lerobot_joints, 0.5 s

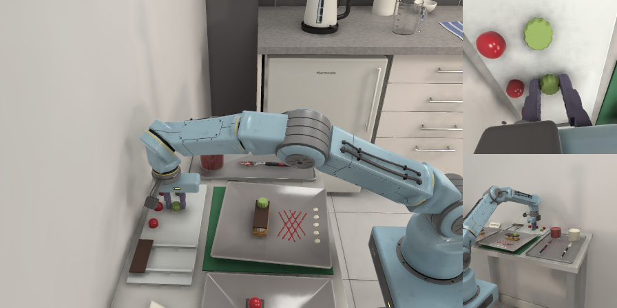R joints -10 56 -34 60 4 85 45, 717 -52 21, -1 -1 -100, -100 0 1, 25. Torso joints 434. Camera 507 718 728, 6 -81 -58, -100 -6 -2
{"j1.pos": -10.1, "j2.pos": 56.0, "j3.pos": -33.6, "j4.pos": 59.7, "j5.pos": 3.6, "j6.pos": 85.5, "j7.pos": 45.1, "grip.pos": 34, "t1.pos": 434.0}

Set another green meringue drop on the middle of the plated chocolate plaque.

{"j1.pos": -16.6, "j2.pos": 44.4, "j3.pos": -36.6, "j4.pos": 76.9, "j5.pos": 3.9, "j6.pos": 79.5, "j7.pos": 46.7, "grip.pos": 33, "t1.pos": 434.3}
